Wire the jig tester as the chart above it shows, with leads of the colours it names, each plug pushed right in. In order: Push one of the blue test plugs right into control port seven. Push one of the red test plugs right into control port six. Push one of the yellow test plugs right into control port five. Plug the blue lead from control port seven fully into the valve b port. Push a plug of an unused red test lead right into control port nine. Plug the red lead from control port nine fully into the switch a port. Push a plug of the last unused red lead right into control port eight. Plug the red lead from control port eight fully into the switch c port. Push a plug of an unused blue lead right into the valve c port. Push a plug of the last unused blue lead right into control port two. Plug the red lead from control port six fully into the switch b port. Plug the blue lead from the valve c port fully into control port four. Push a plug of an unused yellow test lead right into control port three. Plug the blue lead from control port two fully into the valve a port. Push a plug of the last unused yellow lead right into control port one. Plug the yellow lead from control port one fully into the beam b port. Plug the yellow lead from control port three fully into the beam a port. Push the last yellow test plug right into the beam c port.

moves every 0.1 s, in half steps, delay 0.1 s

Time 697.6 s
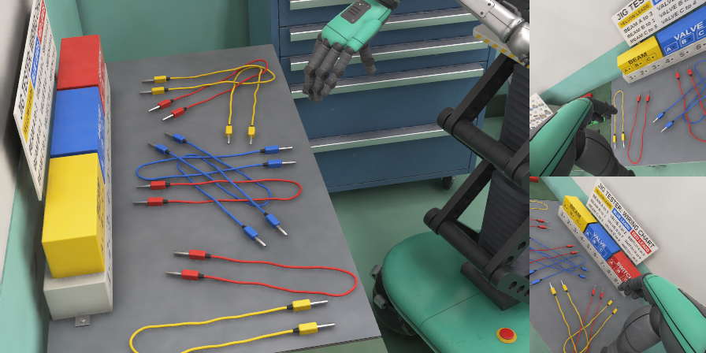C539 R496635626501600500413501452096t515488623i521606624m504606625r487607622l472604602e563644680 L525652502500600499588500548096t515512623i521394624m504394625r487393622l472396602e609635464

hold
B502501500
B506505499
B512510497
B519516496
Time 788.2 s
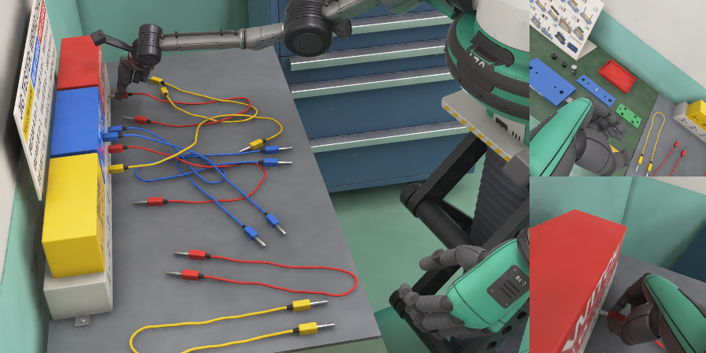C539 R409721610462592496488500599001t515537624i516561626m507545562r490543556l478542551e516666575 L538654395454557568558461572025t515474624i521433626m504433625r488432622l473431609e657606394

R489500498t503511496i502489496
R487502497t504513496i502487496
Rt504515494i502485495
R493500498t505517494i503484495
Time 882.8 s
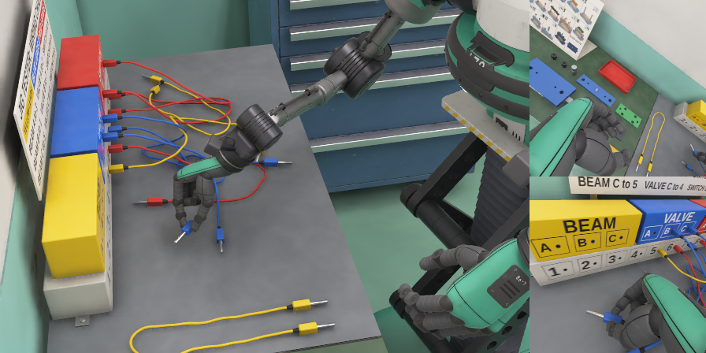C539 R455718493477589461423508563003t515533624i516557625m506545563r490543556l478542551e537688564 L538654395454557568558461572025t515474624i521433626m504433625r488432622l473431609e658606394

R465500498499566494500e480496410
R466502496499564496500e467482415
R466506494499564496500e458470422
R462506495497564497500e459462417
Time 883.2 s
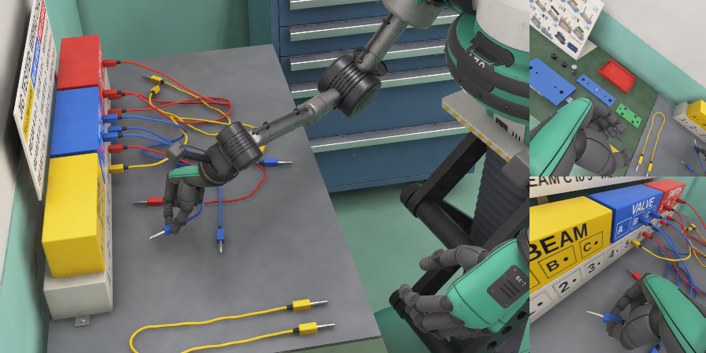C539 R449718494466589471453511588003t515533624i516557625m506545563r490543556l478542551e534687551 L538654395454557568558461572025t515474624i521433626m504433625r488432622l473431609e657606394

R464510494497562497500e466456412
R463512492499548496500
R467514492500532498500
R478510495500516498500
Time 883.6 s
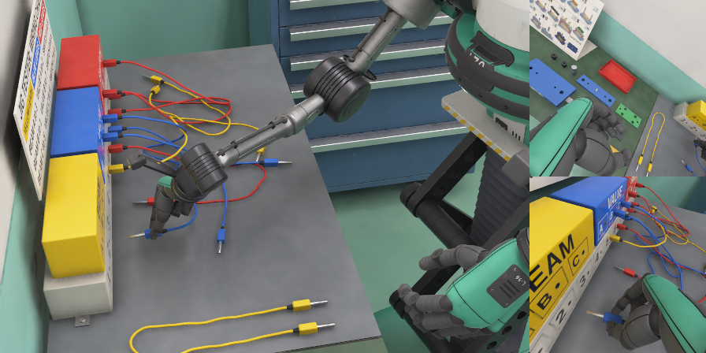C539 R440720493459590485492513599003t515533624i516557625m506545563r490543556l478542551e525676532 L538654395454557568558461572025t515474624i521433626m504433625r488432622l473431609e658606394

hold
hold
hold
hold
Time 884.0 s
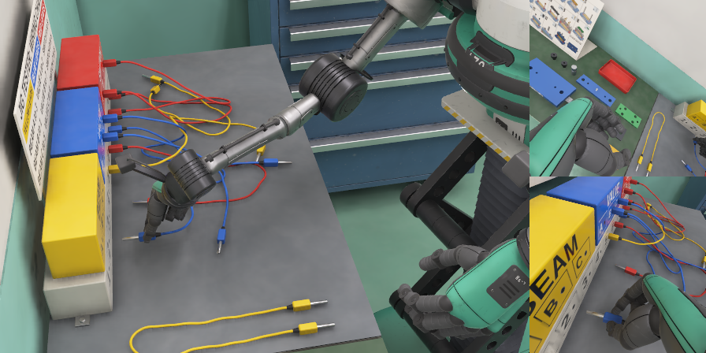C539 R439721493459590486495513599003t515533624i516557625m506545563r490543556l478542551e524674530 L538654395454557568558461572025t515474624i521433626m504433625r488432622l473431609e658606394

hold
R496500499
R492500500500498500500
R490500500
R490500500500496500500
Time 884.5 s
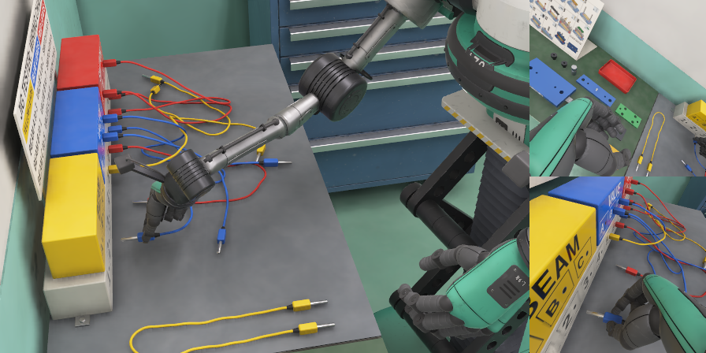C539 R438721492459590486494513599003t515533624i516557625m506545563r490543556l478542551e524674530 L538654395454557568558461572025t515474624i521433626m504433625r488432622l473431609e658606394

R490500500
R490500500
R490500500500498500500
R489498498
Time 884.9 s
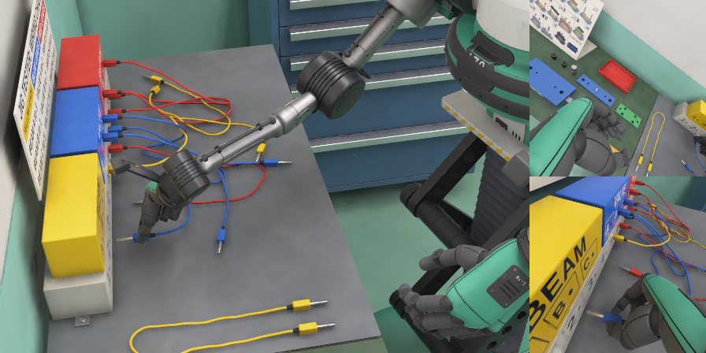C539 R436721493459590485493513599003t515533624i516557625m506545563r490543556l478542551e523672529 L538654395454557568558461572025t515474624i521433626m504433625r488432622l473431609e658606394

R489498498
R489500498
R491500498
R492500500
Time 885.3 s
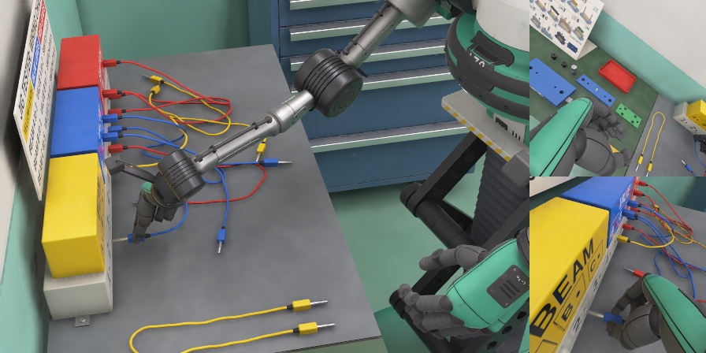C539 R433721492460590485492513599003t515533624i516557625m506545563r490543556l478542551e521670528 L538654395454557568558461572025t515474624i521433626m504433625r488432622l473431609e658606394

R492498500
R492498500
R491500498
R491500498
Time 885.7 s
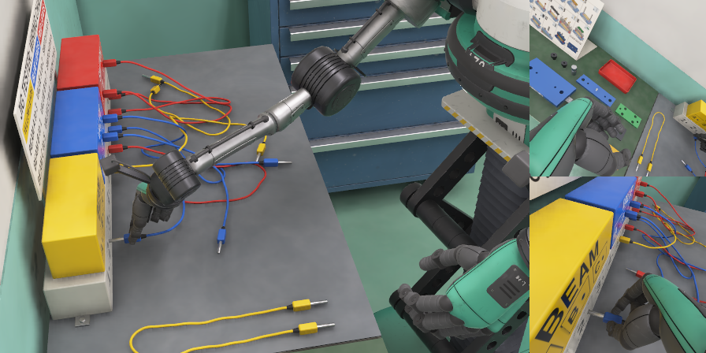C539 R432721492459590485492513599003t515533624i516557625m506545563r490543556l478542551e520669527 L538654395454557568558461572025t515474624i521433626m504433625r488432622l473431609e658606394

R489500497
R489500497
R489500498
R487498499
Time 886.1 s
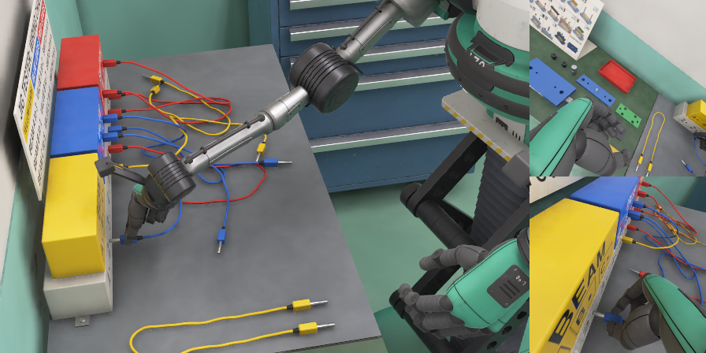C539 R430721492460590485492513599002t515533624i516557625m506545563r490543556l478542551e519666525 L538654395454557568558461572025t515474624i521433626m504433625r488432622l473431609e658606394

R487500497
R491500498500498500500
R496500499
hold
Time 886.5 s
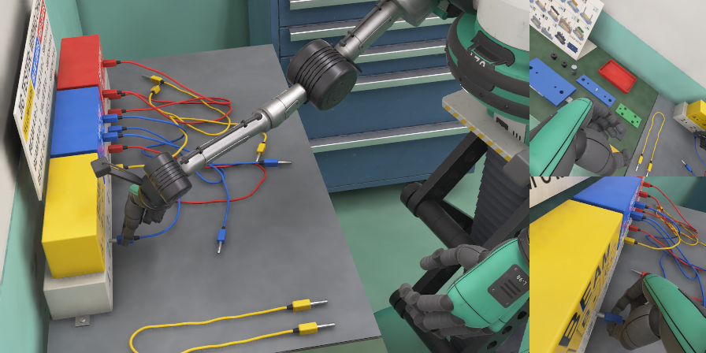C539 R429721492460590485492513599002t515533624i516557625m506545563r490543556l478542551e518664524 L538654395454557568558461572025t515474624i521433626m504433625r488432622l473431609e658606394

hold
R500500500t502509497i502491497
R502500500t500501500i500499500
Rt500499500i500501500
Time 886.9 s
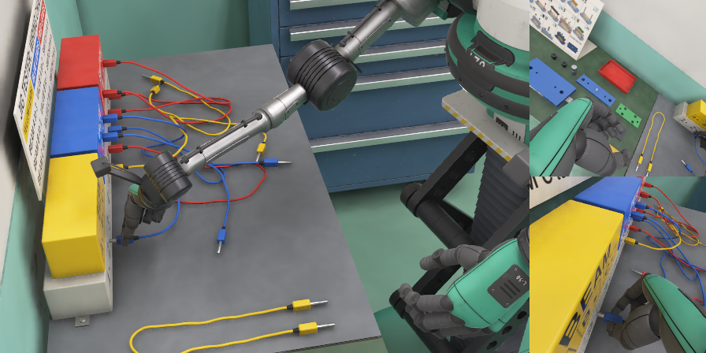C539 R429721492460590484492513599003t515533624i516557626m506545563r490543556l478542551e518664524 L538654395454557568558461572025t515474624i521433626m504433625r488432622l473431609e658606394

R504500501500500502500t499498500i499501500
R513502503498500509500t500498500i500502500
R524502505496498517500t500497500
R532502505495496522500i500503499
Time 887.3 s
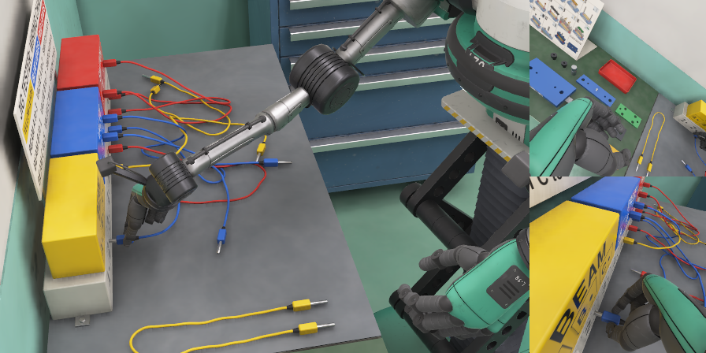C539 R431721492455588483490514599007t515530624i516560626m506545563r490543556l478542551e521671528 L538654395454557568558461572025t515474624i521433626m504433625r488432622l473431609e657606394

R532502503497496521500t500499500
R519502502497498515500t500501500
R506500501t500501500i499503500m500499504r500499502l500499501
Rr500498506l501498505
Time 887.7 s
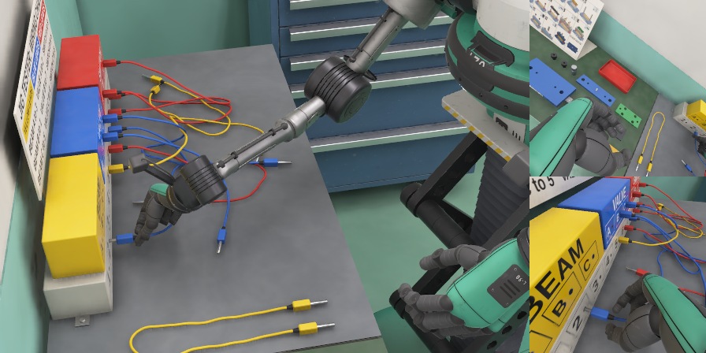C539 R435721492446582481487514598009t515530624i516562625m506545563r490543556l478542551e526678534 L538654395454557568558461572025t515474624i521433626m504433625r488432622l473431609e658606394

Rt500502500i500499500m500499511r500498510l501497509
Rt500504500i500496500
hold
Rt500504500i500496500r500500501
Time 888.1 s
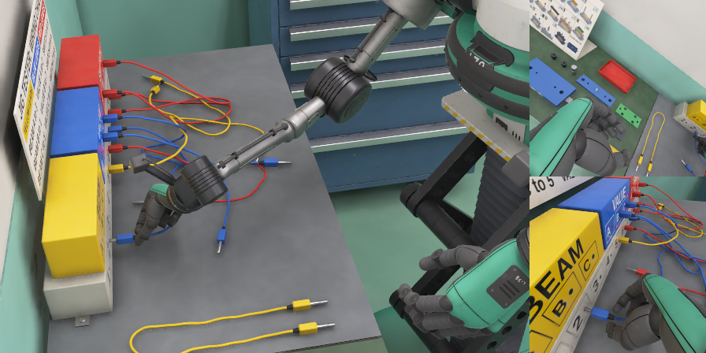C539 R435721492446582481487514598005t515532624i515562625m506543574r490541566l479539559e526678534 L538654395454557568558461572025t515474624i521433626m504433625r488432622l473431609e657606394

Rt500503500i500496500
Rt500503500i500496500
Rt500503500i501496500
Rt500503500i501496500
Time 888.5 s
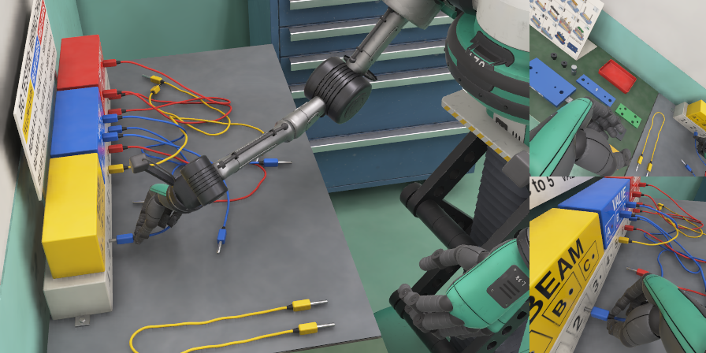C539 R435721492446582481487514598000t515536624i516557625m506543575r490541566l479539560e526678534 L538654395454557568558461572025t515474624i521433626m504433625r488432622l473431609e658606394

Rt500504500i501495500
Ri500498500
Rt500501500
Rt500506498i501492497m500500499l500500499
Rt500507498i501490497m500500497r500500497l500500498
R498500499l500500497
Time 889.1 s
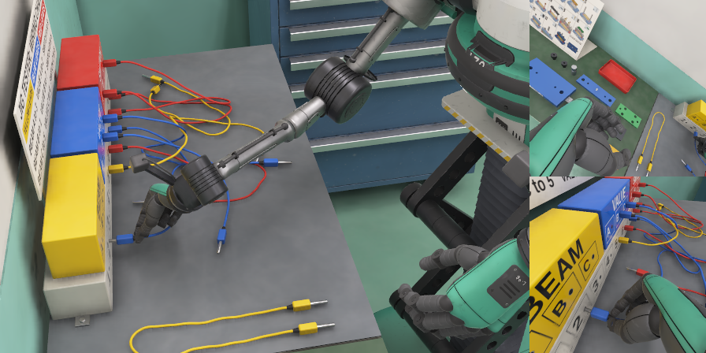C539 R435721492446582481487514598000t515539624i516555626m506544575r490541566l479539560e526678534 L538654395454557568558461572025t515474624i521433626m504433625r488432622l473431609e658606394

R494500499m500500497r500500497
R491500498m500500497r500500497l501501498
R487500497t501508497m500500497r500501498
R485500497t502508498l500501498
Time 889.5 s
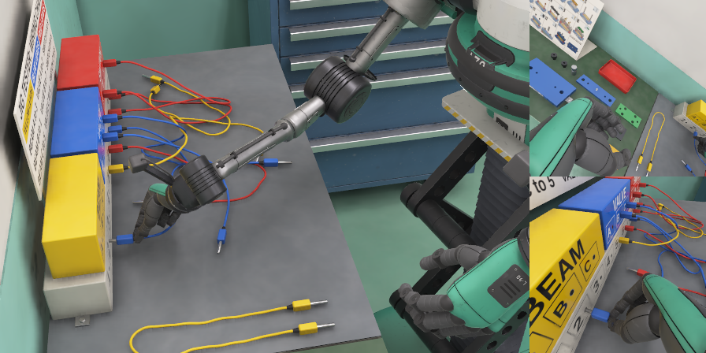C539 R434721492446582481487514598000t513539624i516553626m506544571r490541562l479539557e526677534 L538654395454557568558461572025t515474624i521433626m504433625r488432622l473431609e658606394

R483500498
R481500496
R476502495
R474502496
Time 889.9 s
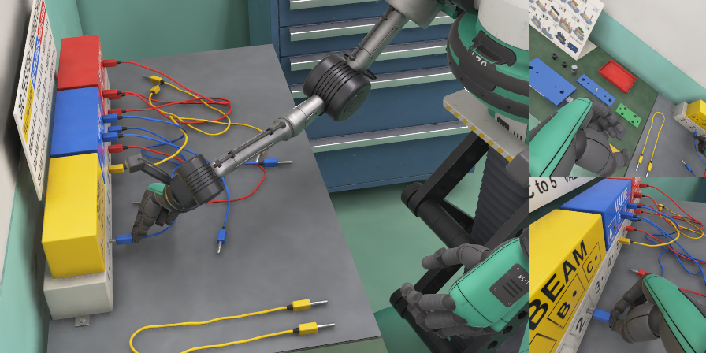C539 R433721492446582481487514598000t513540624i516553626m506544569r490541561l478540555e525676532 L539654395454557568558461572025t515474624i521433626m504433625r488432622l473431609e658606394

R472502496
R472502494
R476502495
hold
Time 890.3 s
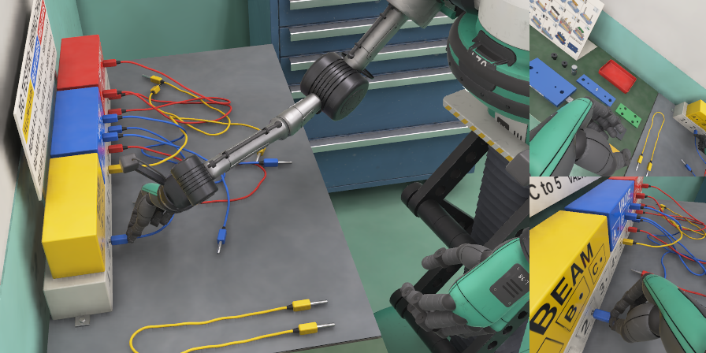C539 R431721492446582481487514598000t513540624i516553626m506544569r490541561l478540555e523674531 L539654395454557568558461572025t515474624i521433626m504433625r488432622l473431609e657606394

R485502497
hold
hold
R496502499
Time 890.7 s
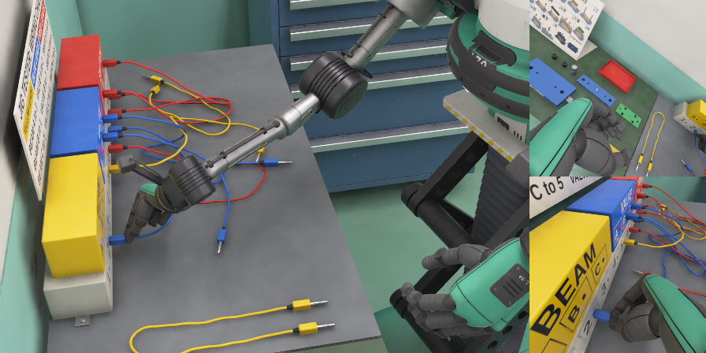C539 R430721492446582482487514598000t513540624i516553626m506544569r490541561l478540555e523674531 L539654395454557568558461572025t515474624i521433626m504433625r488432622l473431609e658606394

R506500501500500500500t503502499i501497499m500500501r500500501l501500501
R509502502t502493500i500507500m500500503r500499503l501499503
R509498502t501487500i499514500m500500505r500499505l500499504
R518482508t499485501i498515500r500499503l500499504
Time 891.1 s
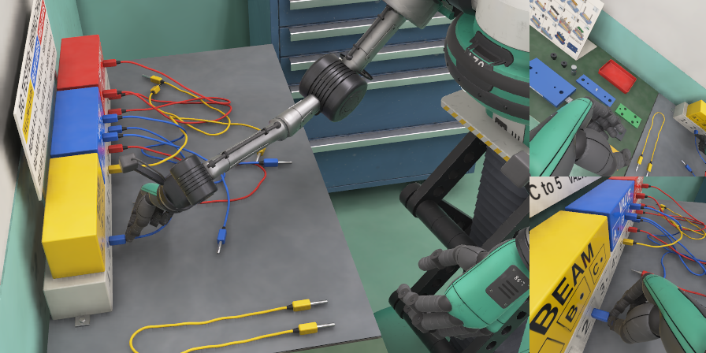C539 R431721492447583482487514598000t516538624i517555625m506543571r490541563l479539557e524675532 L538654395454557568558461572025t515474624i521433626m504433625r488432622l473431609e657606394

R529462518502504501500r500500502l500500502
R537462549504510501500t499496500i499503500m500500501e511526547
R537470575506518501500
R534486597511522502500t500501500
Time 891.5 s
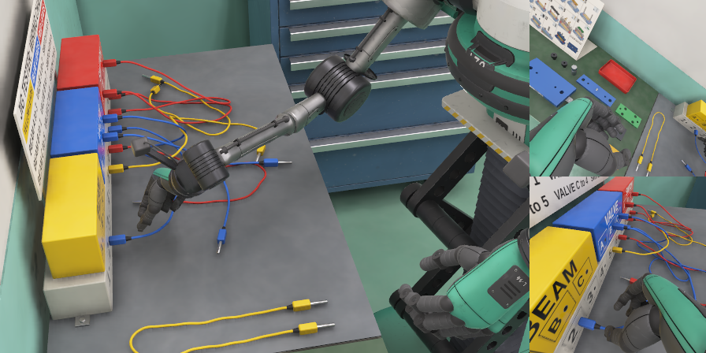C539 R438714500445583487493511599014t515527624i515567625m506544574r490541566l479539559e527681540 L538654395454557568558461572025t515474624i521433626m504433625r488432622l473431609e657606394

R528498600511522502500
R519518596510522500500
R512536584510520500500
R501548553508516500500
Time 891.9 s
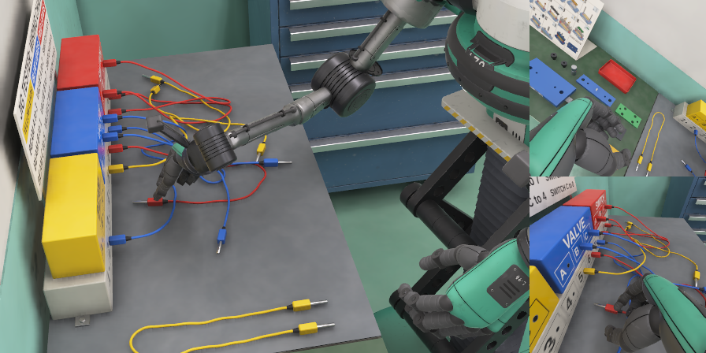C539 R443716517444583499506506600013t515527625i515567626m506543574r490541566l479539559e530684548 L538654395454557568558461572025t515474624i521433626m504433625r488432622l473431609e657606394

R493548522
R493532504502504500500
hold
hold
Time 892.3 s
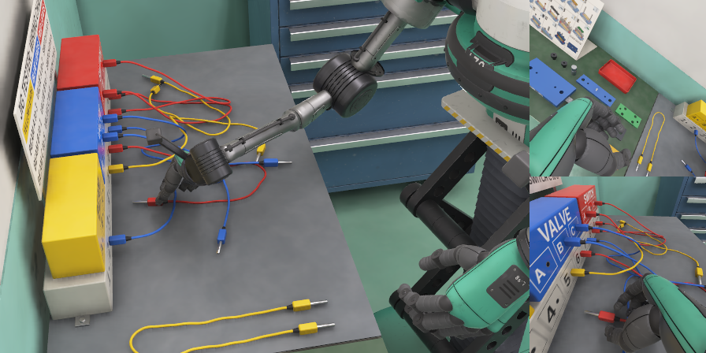C539 R442724522444583505512502599013t515527625i515567626m506543574r490541566l479539559e531685549 L538654395454557568558461572025t515474624i521433626m504433625r488432622l473431609e658606394

hold
R489502513499494486500
R479508522498486474500
R474514519498484467500
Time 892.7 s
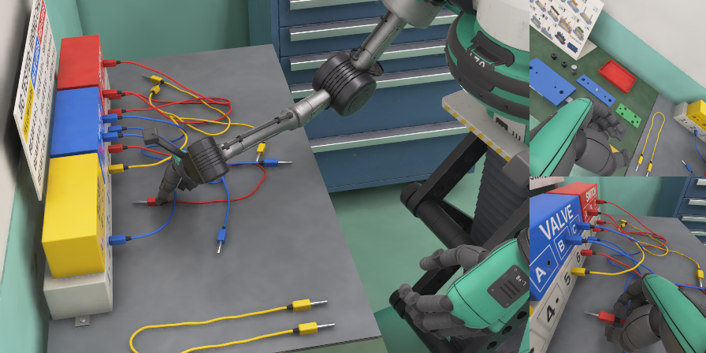C539 R441724524449586503509502600013t515527625i515567626m506543574r490541566l479539559e531684549 L538654395454557568558461572025t515474624i521433626m504433625r488432622l473431609e658606394

R481520507499486471500
R488518501500492484500
R494514501
R498510500
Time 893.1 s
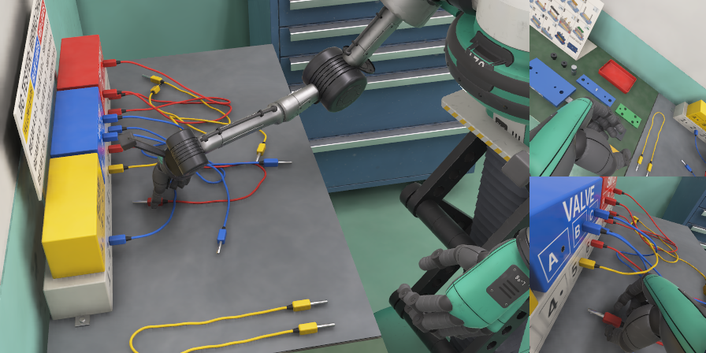C539 R438728525463593499502502600013t515527625i515567626m506543574r490541566l479539559e526681548 L538654395454557568558461572025t515474624i521433626m504433625r488432622l473431609e658606394

hold
hold
hold
Rt500506500i500494500
R500500500
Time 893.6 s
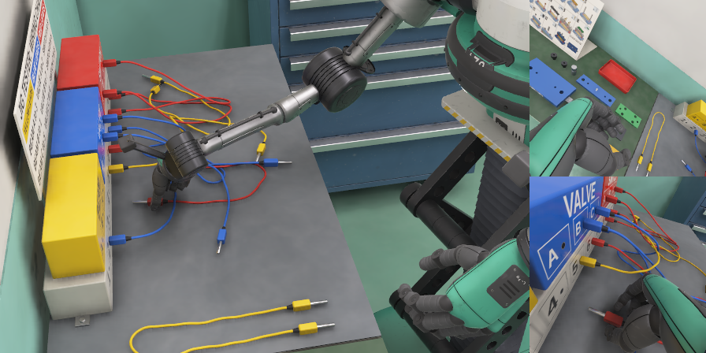C539 R437729525463593499502502600013t515527625i515567626m506543574r490541566l479539559e526681548 L538654395454557568558461572025t515474624i521433626m504433625r488432622l473431609e658606394

hold
Rt500505500i501494500
Rt500505500i501494500
Rt500503500i500496500
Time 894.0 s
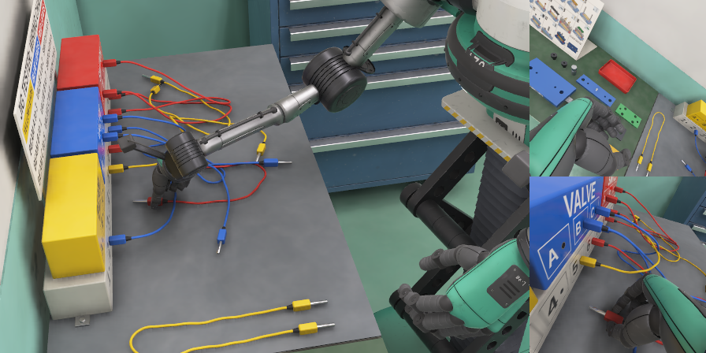C539 R437729525463593499502502600004t515533625i516560626m506543574r490541566l479539559e526681548 L538654395454557568558461572025t515474624i521433626m504433625r488432622l473431609e658606394

Rt501507498i501493498m500500499
R500500500500500498500t501513495i502487495m500500497r500500497l500500498
Rt502518493i503482492
Ri503483493m500500497l501500497
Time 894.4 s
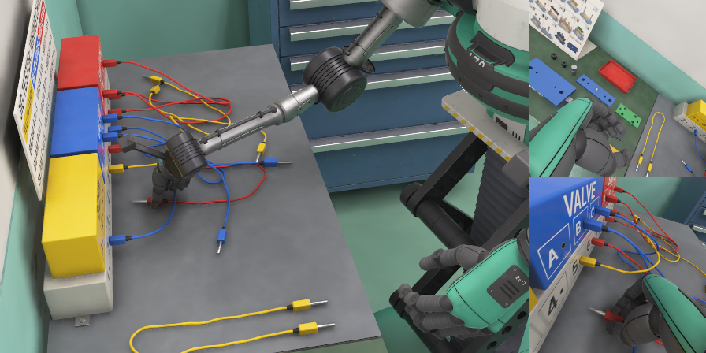C539 R437729525464593499502502600002t515534625i516558626m506544572r490541564l479539558e526681548 L538654395454557568558461572025t515474624i521433626m504433625r488432622l473431609e658606394

Rt502519493i503482493m500500497r500500497l501501497
Rm500500497
Rt502518494m500500497r500500497l500500498
Rm500500497r500500497l500500498
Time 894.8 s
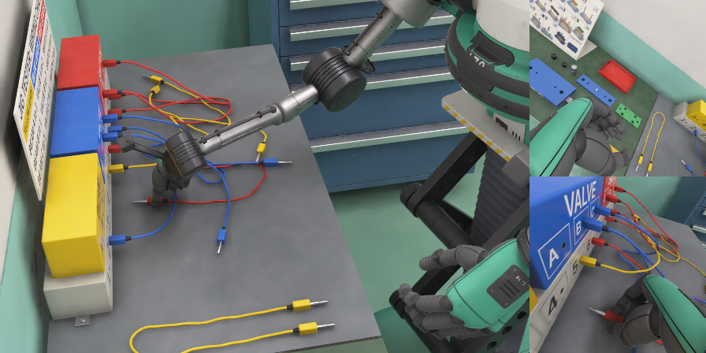C539 R437729525464593499502502600001t515535624i516558626m507544569r490541561l479540555e526681548 L538654395454557568558461572025t515474624i521433626m504433625r488432622l473431609e658606394

hold
R502496501m500500497r500501497l500501498e498500509
R511474503e503504520
R522448505m500500497r499501498l500501498e507508527
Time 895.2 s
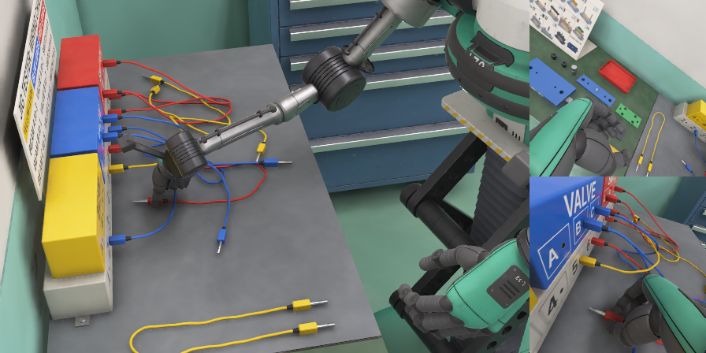C539 R438728525464593499502502600001t515535624i516558626m507544566r491541558l479540553e526681548 L538654395454557568558461572025t515474624i521433626m504433625r488432622l473431609e658606394

R532420507500498500500
R537406509500496500500
R532400515500496502500m500501499r500501499l500501499e510506524
R526402522502496501500e532522478
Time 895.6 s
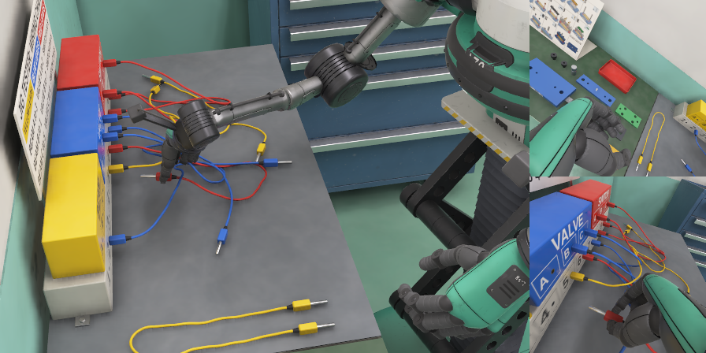C539 R444712527463593497499503600001t515535624i516558626m507544564r490541557l478541551e528683554 L538654395454557568558461572025t515474624i521433626m504433625r488432622l473431609e657606394

R511422553502496500500e540526472
R498450587501496498500e528518506
R483472609502496500500i502490496r500501500
R475488615502496500500
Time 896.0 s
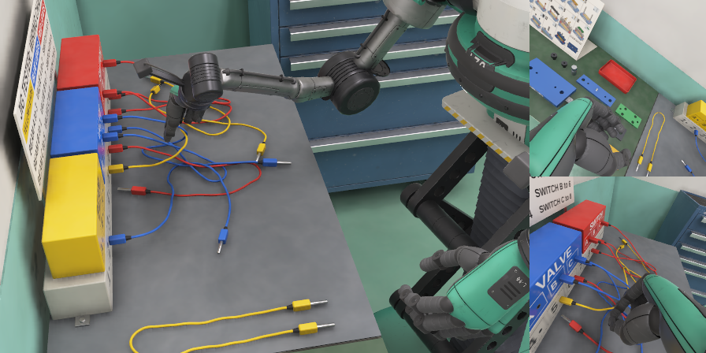C539 R446698538463593496496503600000t515541623i517551623m507545563r490542556l478542551e533686553 L538654394454557568558461572025t515474624i521433626m504433625r488432622l473431609e658606394

R475498601502496500500t499499501i499503502m499499511r500498510l501497509
R486500559t499500501i499501502
Rt500501501
Rt500503501i500497500
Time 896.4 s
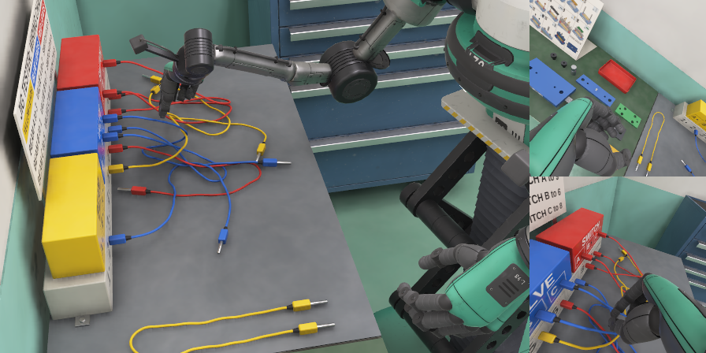C539 R442698554464593495493502600000t515540624i516553626m506544573r490540565l479539559e534686563 L538654395454557568558461572025t515474624i521433626m504433625r488432622l473431609e657606394

Rt501503499i501495498
Rt501510497i502488496m500500498r500500498l500500498
Rt501511496i502488496m501500497r500500497l501500497
R499500486500502502500t501509497i501491497r500500498l501500498
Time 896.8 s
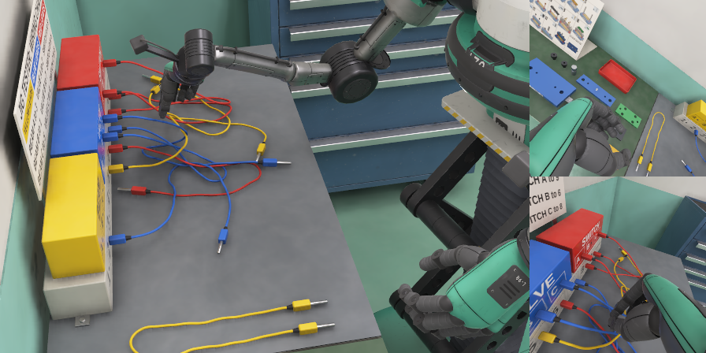C539 R442698554464593496493502600000t515541624i517551625m506544573r490540565l479539559e534686563 L538654395454557568558461572025t515474624i521433626m504433625r488432622l473431609e658606394

R497498462499506506500t501500499i500501499m500499500r499500500l501500500
R494502434500512510500t501489500i499514501m500500503r500500502l500500502
R490510410499516515500t501486499i499514500
R486530407499518515500t500488500i499516500m500500502r500500502
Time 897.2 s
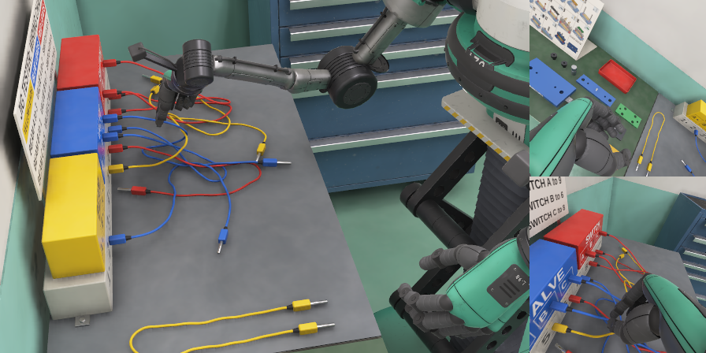C539 R441698543458591499501502600003t515533624i516559626m506544574r490540565l479539559e533686555 L538654395454557568558461572025t515474624i521433626m504433625r488432622l473431609e658606394

R478556419500518516500l500500501
R474580445500518516500t500498500i499505500
R474594471500518516500
R477590491499514515500
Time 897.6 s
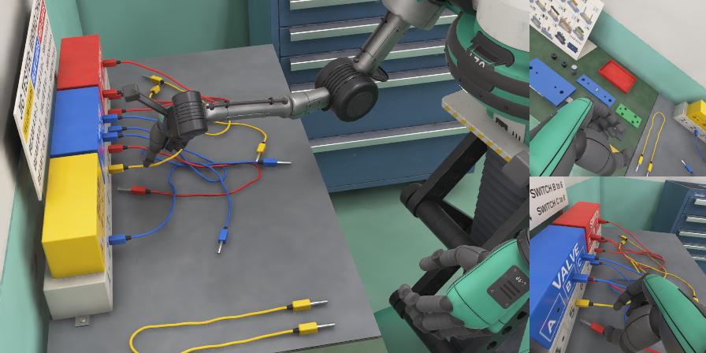C539 R436710531449586505512502599014t515526624i515567626m506543574r490540566l479539560e532685545 L538654395454557568558461572025t515474624i521433626m504433625r488432622l473431609e658606394

R482574500498510511500
R488548501
R494522501
R499504502500500500500
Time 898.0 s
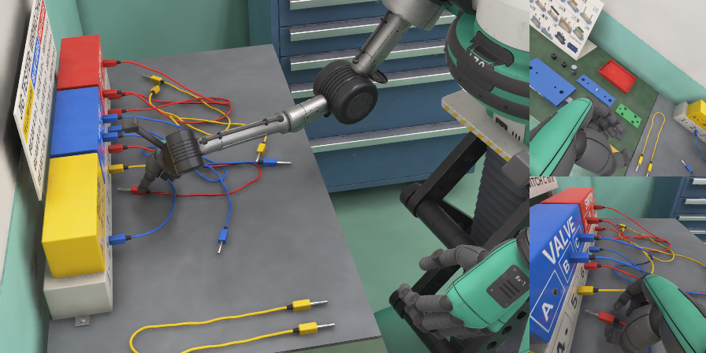C539 R432723531444583508519503598014t515526624i515567625m506543574r490540566l479539560e531683541 L538654395454557568558461572025t515474624i521433626m504433625r488432622l473431609e657606394

hold
hold
R488504511498498484500
R478510518495498472500
R475514514494498475500t500501500
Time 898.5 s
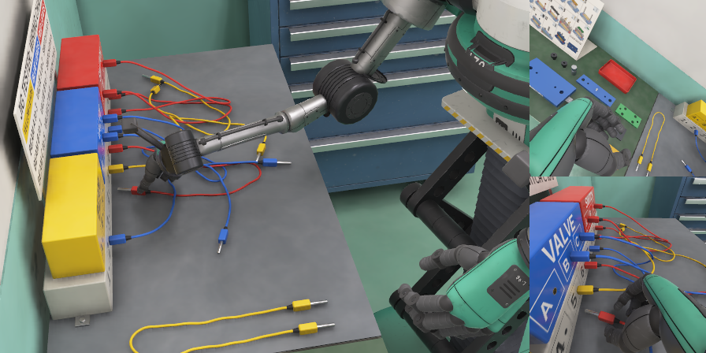C539 R432724532447585508518502598014t515526624i515567625m506543574r490540566l479539560e529682540 L538654395454557568558461572025t515474624i521433626m504433625r488432622l473431609e658606394

R485520506496498484500
R492518502498500492500
R496514501
R498510499
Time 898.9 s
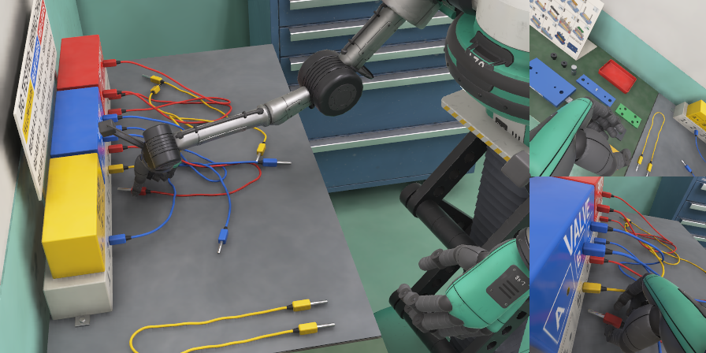C539 R428727534459591505518503598013t515527624i515567625m506543574r490540566l479539560e523676538 L538654395454557568558461572025t515474624i521433626m504433625r488432622l473431609e657606394

hold
R500502500
hold
Rt500504500i500495500
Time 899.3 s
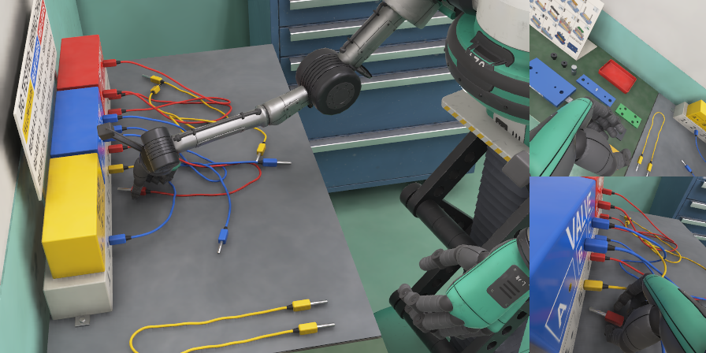C539 R428729534459591505518503598013t515527624i515567625m506543574r490540566l479539560e522676538 L538654395454557568558461572025t515474624i521433626m504433625r488432622l473431609e658606394

hold
Ri500495500
Rt499503500i500495500
Rt500503500i501495500
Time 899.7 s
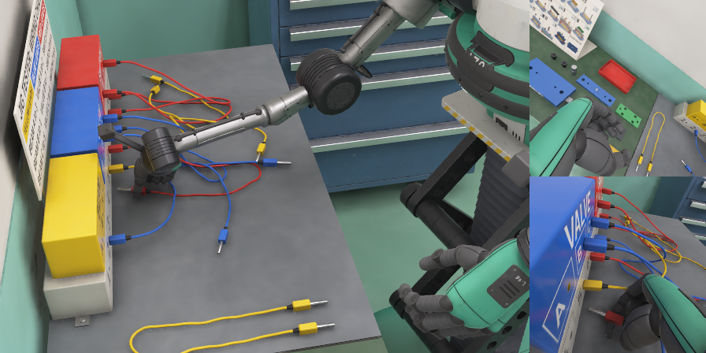C539 R428729534459591505518503598007t515531624i515563625m506543574r490540566l479539560e523676538 L538654395454557568558461572025t515474624i521433626m504433625r488432622l473431609e658606394

Ri501495500
Rt500503500i501494500
Rt500503499i500496498
Rt501509497i502490496m500500498r500500498l500501498
